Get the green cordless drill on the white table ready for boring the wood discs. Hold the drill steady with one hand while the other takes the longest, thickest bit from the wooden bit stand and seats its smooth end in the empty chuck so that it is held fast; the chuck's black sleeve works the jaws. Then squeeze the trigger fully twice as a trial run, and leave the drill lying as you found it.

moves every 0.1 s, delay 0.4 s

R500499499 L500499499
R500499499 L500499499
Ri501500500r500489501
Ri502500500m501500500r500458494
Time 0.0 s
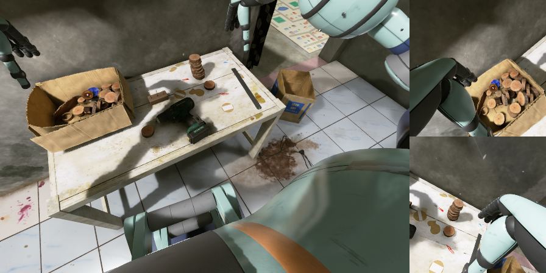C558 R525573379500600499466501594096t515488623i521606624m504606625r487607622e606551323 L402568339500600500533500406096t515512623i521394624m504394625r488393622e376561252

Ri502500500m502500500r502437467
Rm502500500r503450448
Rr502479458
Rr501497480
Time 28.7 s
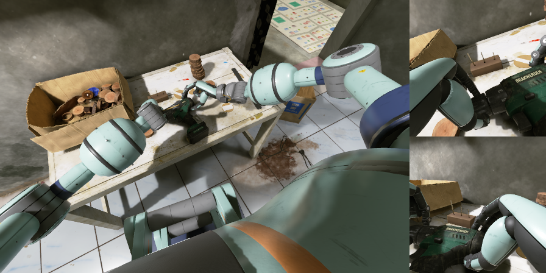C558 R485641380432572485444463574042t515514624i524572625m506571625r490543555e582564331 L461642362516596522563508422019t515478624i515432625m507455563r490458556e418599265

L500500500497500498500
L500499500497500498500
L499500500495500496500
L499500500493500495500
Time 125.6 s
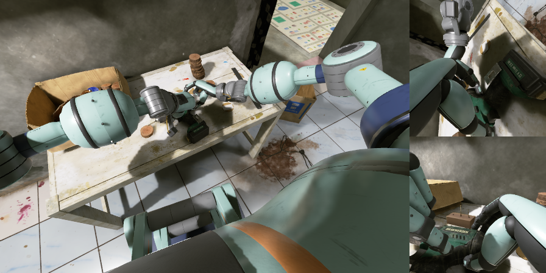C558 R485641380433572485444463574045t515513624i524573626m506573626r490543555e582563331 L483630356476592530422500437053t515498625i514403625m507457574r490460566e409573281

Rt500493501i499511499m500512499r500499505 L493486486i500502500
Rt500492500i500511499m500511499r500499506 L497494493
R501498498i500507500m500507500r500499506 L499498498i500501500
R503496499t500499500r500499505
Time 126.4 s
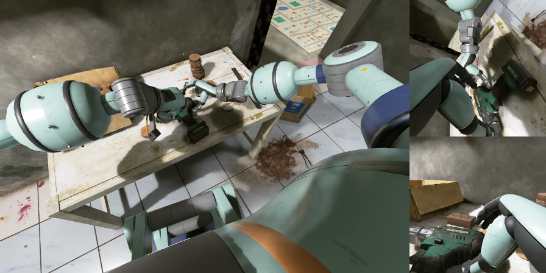C558 R485640380433572485444463574069t515504624i524588625m506588625r490541563e583563331 L477614343476593530422500437050t515498625i515408626m507457574r490460566e397565276

R523474503t501501500
R526472503
R525473503
R519479502
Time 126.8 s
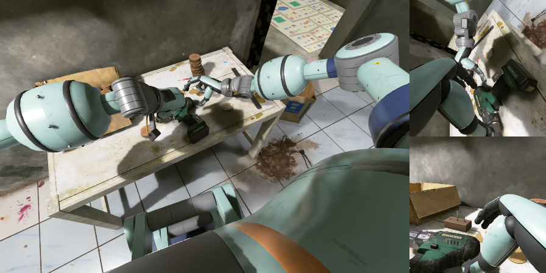C558 R489636381433572485444463574069t514504624i523589625m506588626r490540566e587559331 L477614343476593530422500437050t515498625i515408626m507457574r490460566e397565276

R512486501
R506493500
hold
hold
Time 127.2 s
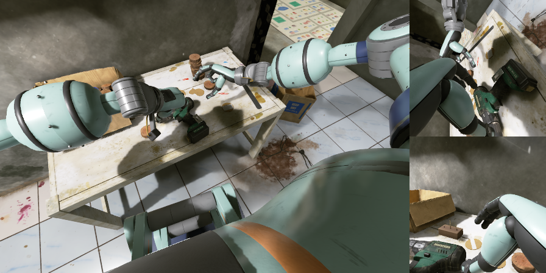C558 R500624384433572485444463574068t515505624i523589625m506588626r490540566e595548330 L477614344476593530422500437050t515498625i515408626m507457574r490460566e397565276

hold
hold
hold
hold
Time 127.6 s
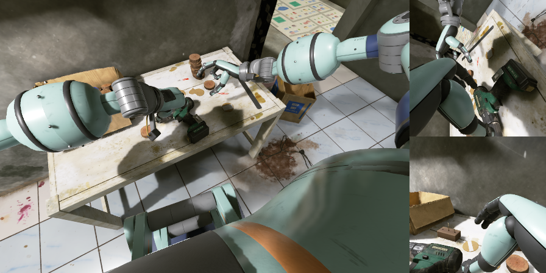C558 R503621384433572485444463574068t515505624i523589625m506588626r490540566e598545329 L477614344476593530422500437050t515498625i515408626m507457574r490460566e397565276

hold
hold
hold
hold
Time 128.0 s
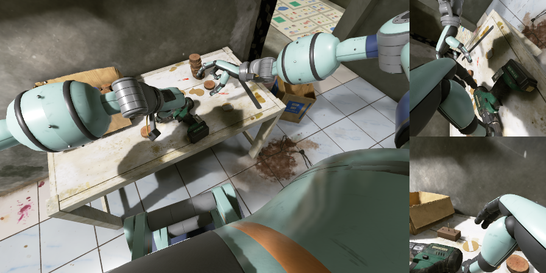C558 R503621384433572485444463574068t515505624i523589625m506588626r490540566e598545329 L477614343476593530422500437050t515498625i515408626m507457574r490460566e397565276

hold
hold
hold
hold
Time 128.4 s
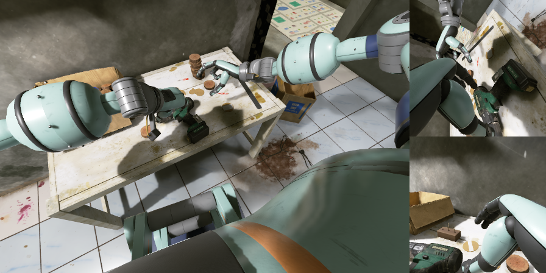C558 R503621384433572485444463574068t515505624i523589625m506588626r490540566e598545329 L477614343476593530422500437050t515498625i515408626m507457574r490460566e397565276

done
